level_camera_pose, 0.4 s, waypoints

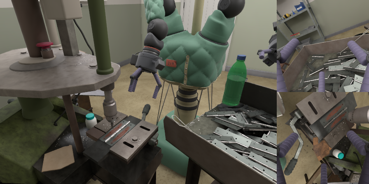R -8 290 549, -31 85 -42, -51 -52 -68, 102. L 443 169 509, -56 7 -83, -83 -8 55, 102. Camera 454, -2 46 89, 100 4 0
R498573387469585458449448432102 L611542377444507417417492555102

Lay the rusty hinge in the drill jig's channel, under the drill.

done
